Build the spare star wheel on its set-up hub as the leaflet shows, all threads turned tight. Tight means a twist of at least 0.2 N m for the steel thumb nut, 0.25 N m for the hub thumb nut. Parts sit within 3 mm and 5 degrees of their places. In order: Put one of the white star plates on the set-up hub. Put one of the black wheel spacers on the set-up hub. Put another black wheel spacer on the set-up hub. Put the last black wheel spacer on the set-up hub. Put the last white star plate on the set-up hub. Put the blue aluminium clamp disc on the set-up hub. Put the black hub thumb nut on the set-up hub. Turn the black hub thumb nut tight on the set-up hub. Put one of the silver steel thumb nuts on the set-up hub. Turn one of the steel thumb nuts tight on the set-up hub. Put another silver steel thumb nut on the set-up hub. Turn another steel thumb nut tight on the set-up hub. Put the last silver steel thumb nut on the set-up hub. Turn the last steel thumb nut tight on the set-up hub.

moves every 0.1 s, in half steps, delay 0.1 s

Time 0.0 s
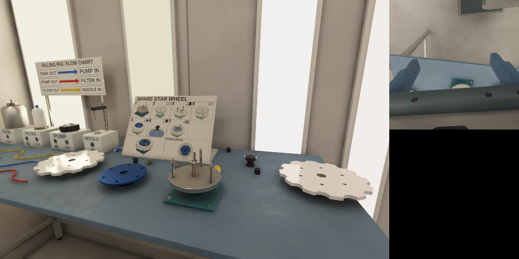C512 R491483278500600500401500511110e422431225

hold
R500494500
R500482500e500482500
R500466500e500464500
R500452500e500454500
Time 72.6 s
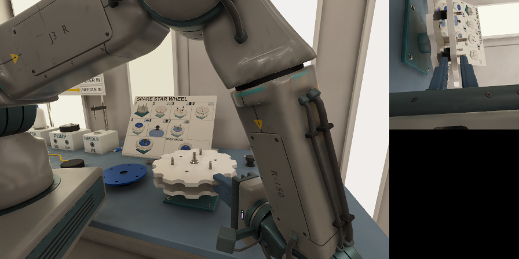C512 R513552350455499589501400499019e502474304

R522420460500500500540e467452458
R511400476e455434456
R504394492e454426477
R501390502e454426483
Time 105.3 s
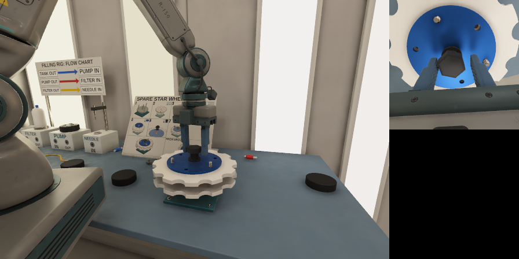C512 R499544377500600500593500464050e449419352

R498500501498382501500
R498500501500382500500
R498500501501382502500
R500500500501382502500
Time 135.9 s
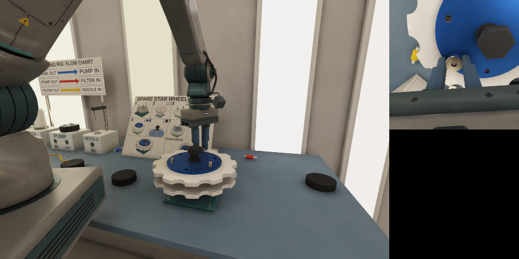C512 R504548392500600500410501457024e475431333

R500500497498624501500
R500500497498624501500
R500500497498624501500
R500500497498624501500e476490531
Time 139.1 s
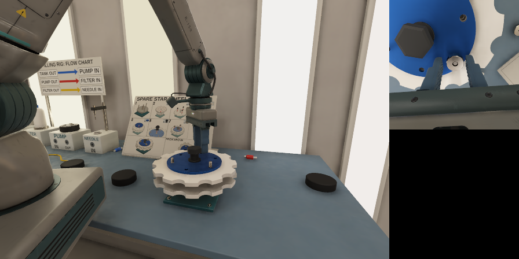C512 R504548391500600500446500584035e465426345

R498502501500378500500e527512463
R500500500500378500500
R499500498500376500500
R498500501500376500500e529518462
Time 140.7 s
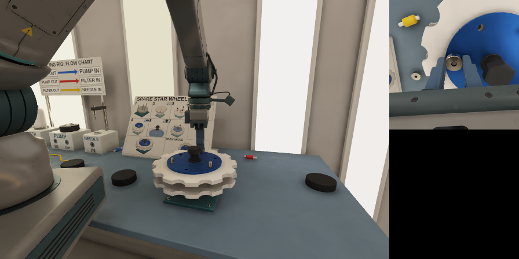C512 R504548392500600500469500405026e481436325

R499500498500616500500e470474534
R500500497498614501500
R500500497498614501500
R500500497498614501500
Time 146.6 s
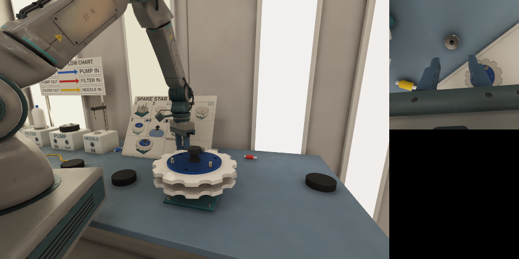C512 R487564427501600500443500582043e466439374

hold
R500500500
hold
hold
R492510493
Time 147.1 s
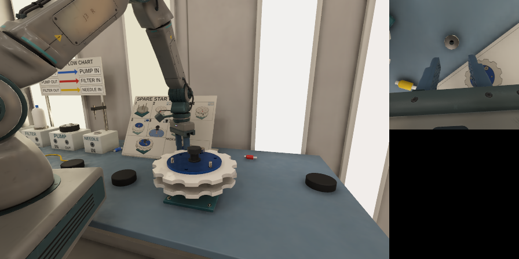C512 R487564427501600500443500582043e466439374

R485524484
R484536482500500503500
R490540487
R495544494
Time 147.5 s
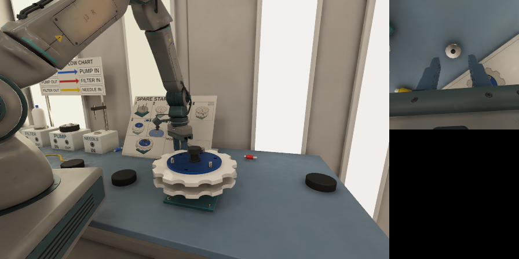C512 R485568425500600500443500582043e466440375

R496542498
R497528500
R500512500
hold
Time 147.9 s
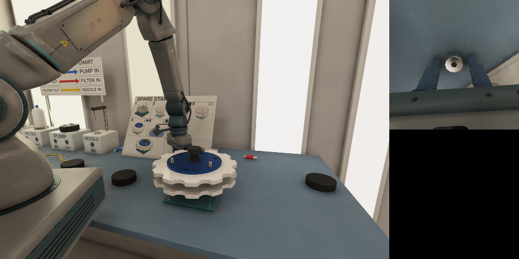C512 R484576424500600500443500582043e468445379

hold
R500502500500500500460
R500502500500500500460
R500502500500500500467
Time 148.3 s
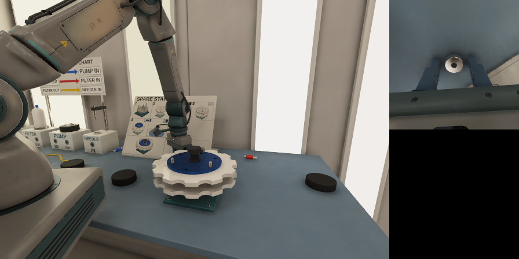C512 R484576424500600500443500582026e468445379

hold
R502492499
R500466497
R501436492500494500500
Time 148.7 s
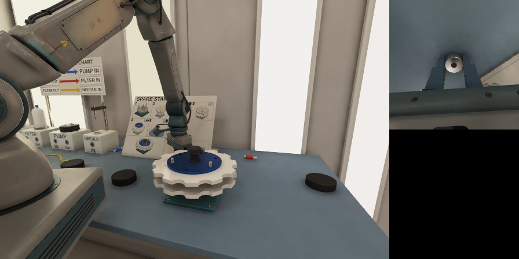C512 R484575424500600500443500582026e468444379

R498414478500478500500e487446439
R500404467500466500500
R502400458500460500500
R499406450500452500500
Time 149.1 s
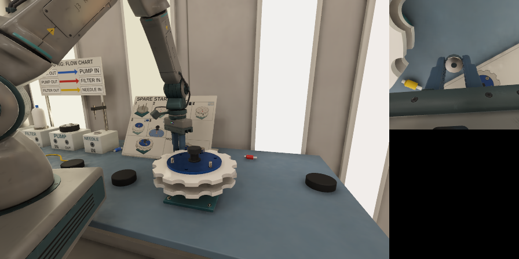C512 R484557419500600500430500571026e464434367

R499418437501442502500
R502436425500430500500
R502460412500412500500
R499480402498398501500
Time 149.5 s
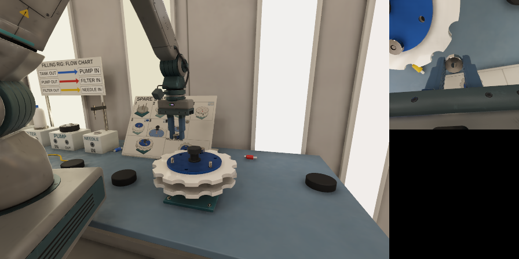C512 R484541402501600501403500524026e457421345

R500494396500394500500e485480420
R500498393500392500500e482484422
R501500392499392498500e476486425
R499502409499408498500e477490439
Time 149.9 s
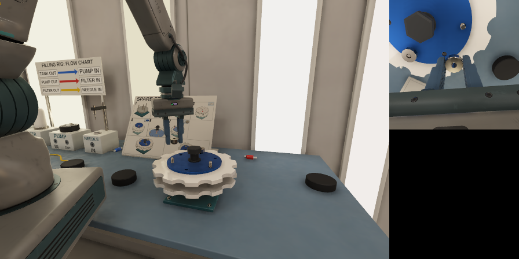C512 R484540380500600500414500449026e452417329

R500500449500448500500e487494467
R500500484
hold
hold
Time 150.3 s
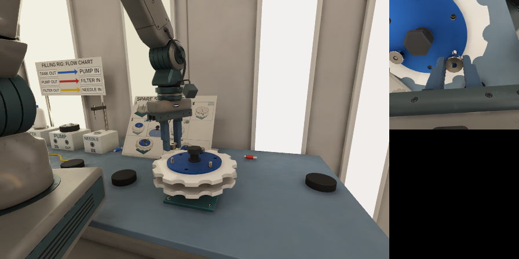C512 R484540373500600500428500431026e451416325

hold
R500502500
R502506499
R502510499
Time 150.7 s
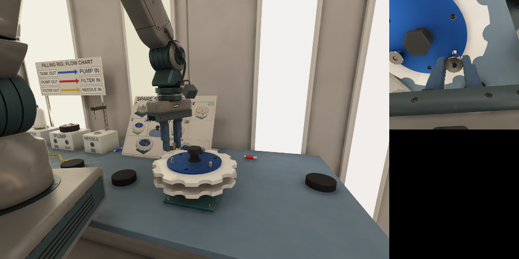C512 R484541373500600500428500431026e451417325

R500510497
R500510497
R502510499
R500512500
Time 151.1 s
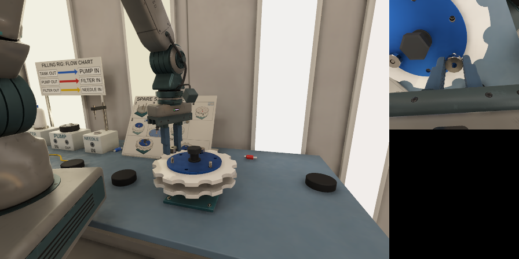C512 R484543373500600500428500431026e453417325

R498512501
R498510501
R498510501
R498510501
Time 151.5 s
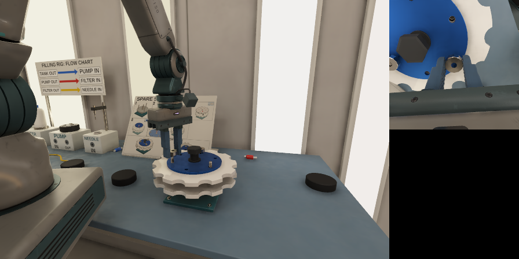C512 R484546373500600500428500431026e455419326

R500512500
R500512500
R500500500
hold
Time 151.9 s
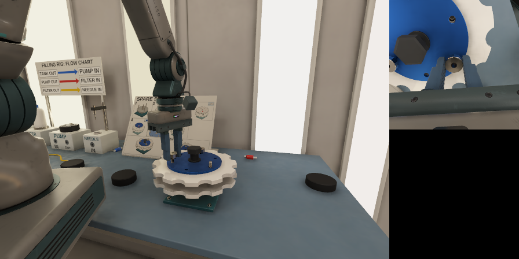C512 R484547373500600500428500431026e456419327

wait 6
R502502499
hold
R501502502
hold
R498502504
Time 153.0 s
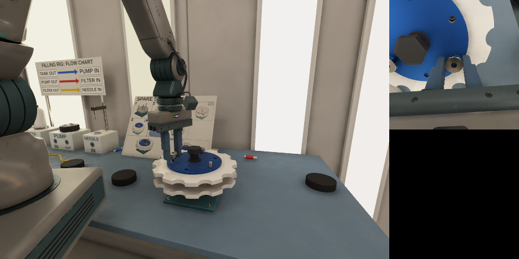C512 R484547373500600500428500431026e457419327

R498502501
R498502497
R499502496
R502502496
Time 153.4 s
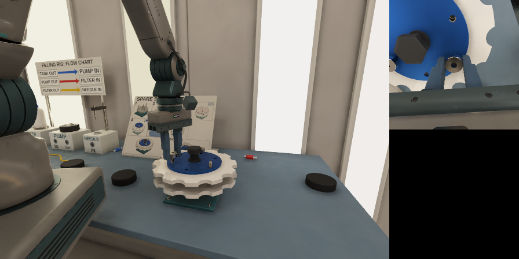C512 R484547373500600500428500431026e456419327

R503504500
R501508502
R501512502
R501500502
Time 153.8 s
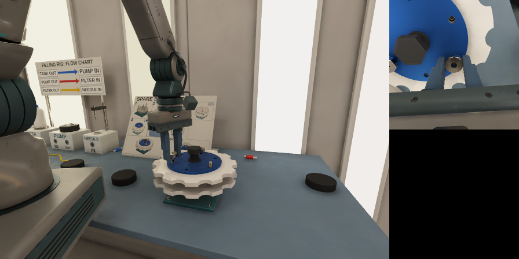C512 R484547373500600500428500431026e457419327

hold
hold
hold
hold
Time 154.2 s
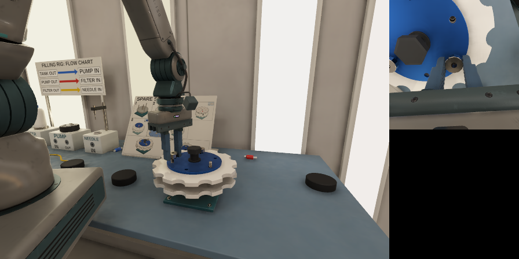C512 R484547373500600500428500431026e456419327

hold
R500500500500550500500
R500502500500600500500
R500502500500622500500
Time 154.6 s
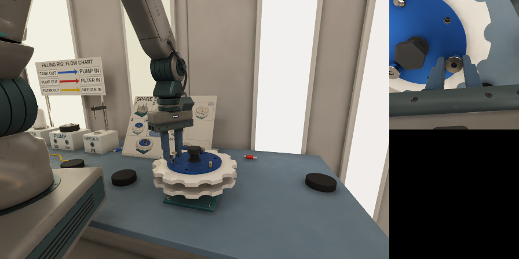C512 R484547373500600500409500460026e454418330

R500502500500622500500
R500502500498624501500e486496524
R500502500498624501500
R502502499500624500500
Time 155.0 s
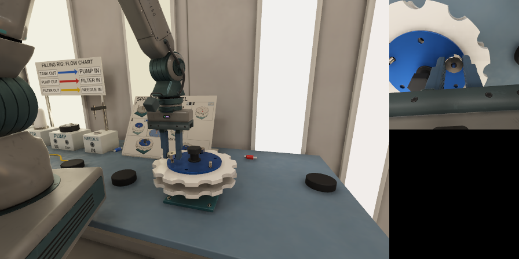C512 R484547373500600500407500536026e451417334

R502502499500624500500
R500502500500624500500
R500502500500624500500
R500502500500624500500e492498516
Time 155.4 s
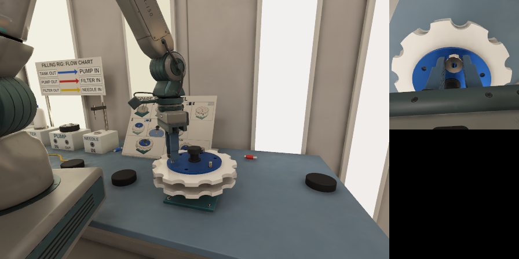C512 R484547373500600500470500595026e448416339

R500502500500622500500
R502502499500624500500
R500504500500624500500
R500504500500624500500
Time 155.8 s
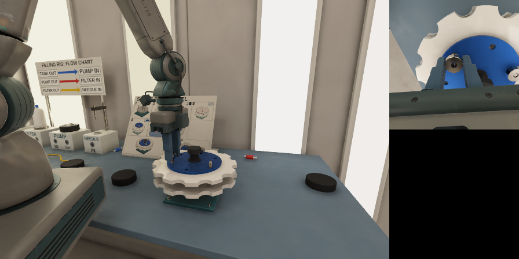C512 R484547373500600500556500583026e445416343

R502504499500624500500
R503504500500624500500e493502513
R500504500500624500500
R502504499500624500500
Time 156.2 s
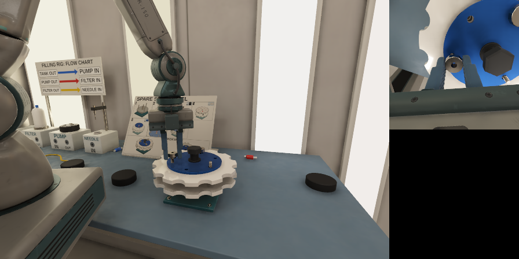C512 R484547373500600500600500497026e442416347

R500504500499606498510
R500504500499524498509
R500502500500434500500
R500500500500386500500
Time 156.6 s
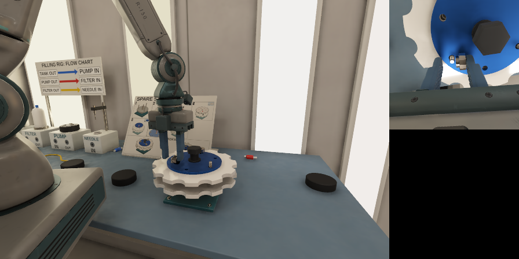C512 R484547373500600500597500476035e442416349

R500500500500376500500e515498478
R498500501500376500500
R500500500500376500500
R500500500500376500500
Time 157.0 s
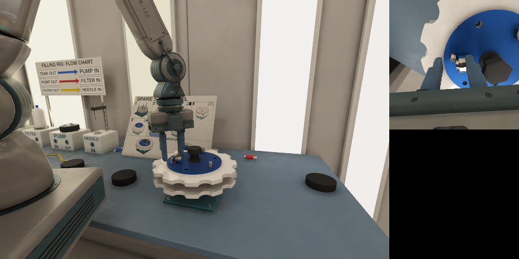C512 R484547373500600500586500552035e444416346

R497500500500376500500
R497500500500376500500
R499500498500376500500
R500500500500376500500e517502476
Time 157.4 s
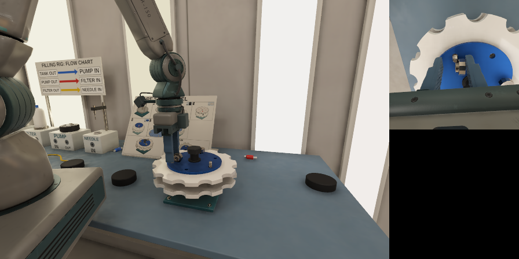C512 R484547373500600501513499599035e446416342

R500500500500376500500
R500500500499376498500
R498500501499376498500
R498500501500378500500
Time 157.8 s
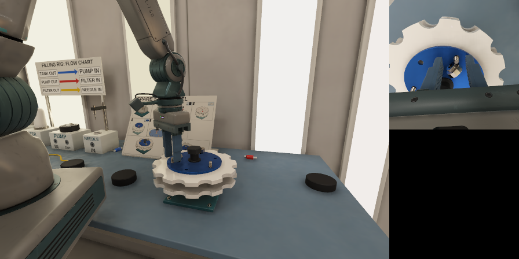C512 R484547373501600500430500571035e449416338

R500500500500378500500e521506471
R500500500500376500500
R498500501500376500500
R498500501500376500500
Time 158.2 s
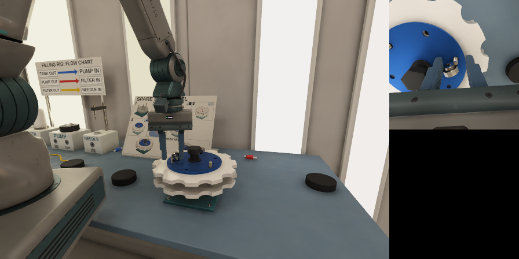C512 R484547373500600500402500479035e454418331

R497500500500378500500
R496500498500378500500e526514462
R498500497502376499500
R498500497500376500500
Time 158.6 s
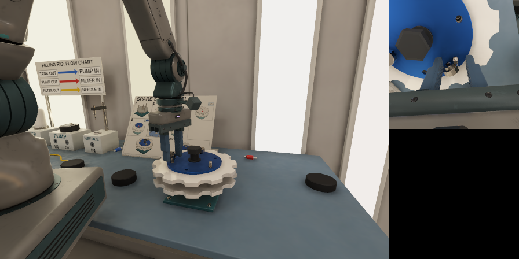C512 R484547374500600501456501410035e459420324

R498500497500384500500
R499500496500426500500
hold
hold
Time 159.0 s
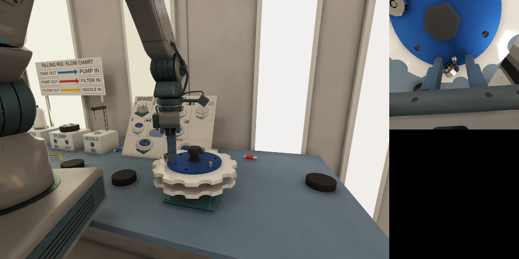C512 R484547373500600501509501400035e463423318

hold
hold
hold
R500502500500550500465
R500502500498600501500e477484536
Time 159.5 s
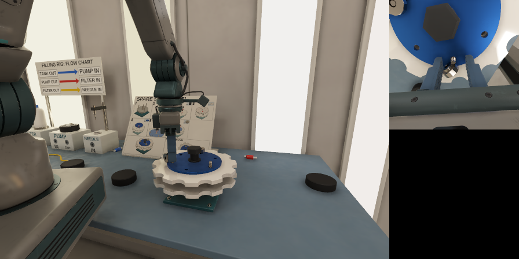C512 R484547373500600501506501400035e462422320

R498500501498622501500
R499500498498624501500
R500500497498624501500
R502500499498624501500e478488530
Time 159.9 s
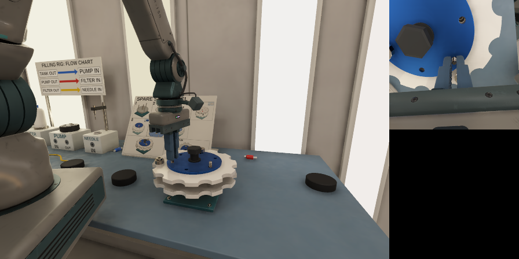C512 R484547373500600500428500431007e456419328

R502500499500624500500
R502500499500626500500
R503500500500626500500
R503500500499624498500
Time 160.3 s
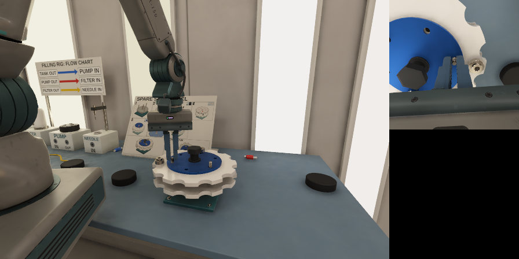C512 R484547373499600500401499514007e451417334

R506500501499624498500e486496524
R506500501500626500500
R507500499500626500500
R507500499499626498500
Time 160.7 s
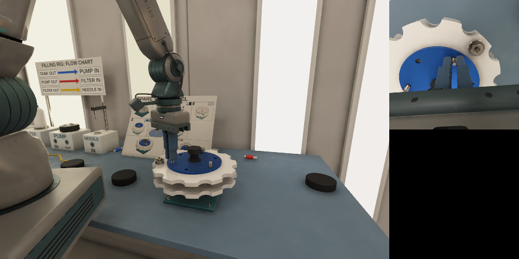C512 R483547373499600500449499586007e448416339

R509500498499626498500
R508500497499626498500e491500515
R509500495500624500500
R506500495499624498500
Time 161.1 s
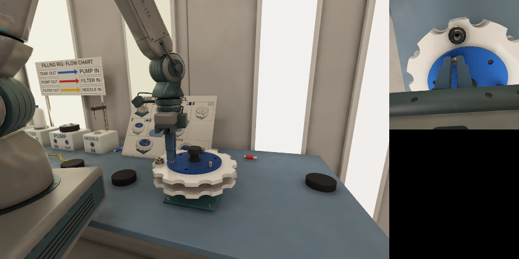C512 R483547374500600500535500594007e446416343

R505500493499626498500
R503500495499626498500
R503500495500626500500
R505500496499624498500
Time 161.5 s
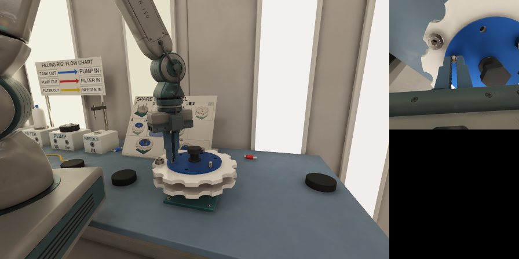C512 R484547374500600501591500541007e444416346

R503500498499624498500e491500517
R504500499499608498528
R507502499499528498500
R503502500500436500500
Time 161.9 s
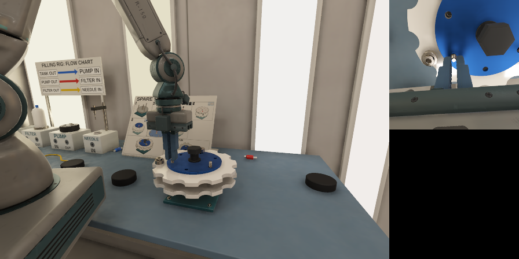C512 R484547373500600500589500455033e442416350

R500500500500386500500
R500500500500376500500
R498500501500376500500
R498500501500376500500
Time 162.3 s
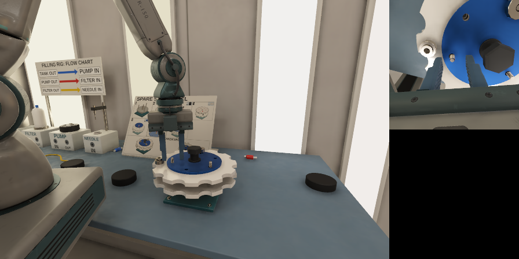C512 R484547373500600500598500521035e443416348

R498500501500376500500e514502476
R500500500500376500500
R502500499500376500500
R500500500500376500500
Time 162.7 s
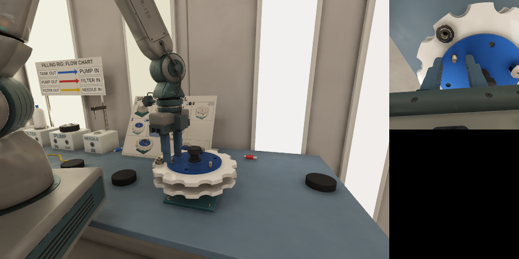C512 R484547373500600501534499594035e446416342

R498500501500378500500
R500500500500378500500
R500500500499376498500e517504476
R500500500499376498500
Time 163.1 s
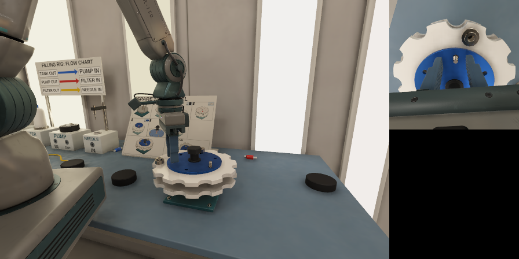C512 R484547373500600501458499591035e448416339

R500500500500376500500
R498500501500376500500
R498500501500376500500
R500500500500378500500
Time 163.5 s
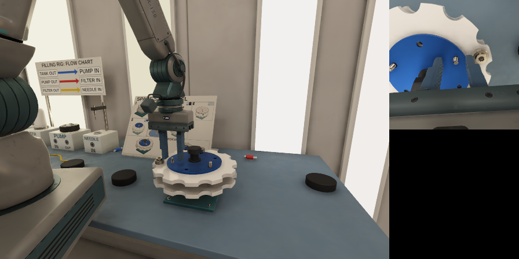C512 R484547373500600500401500512035e453417333

R500500500502378499500e524510466
R500500500502376499500
R499500498500376500500
R500500500500376500500
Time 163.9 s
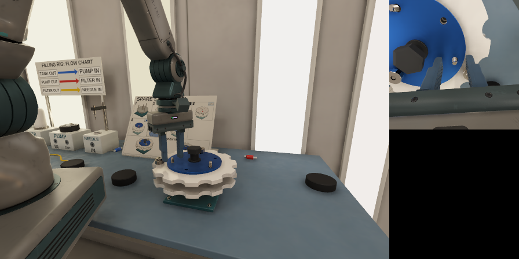C512 R484547373500600500428500430035e458420326

R498500501502376499500
R500500500502386499500e529520456
R500500500502428499500
R501500502500472500500
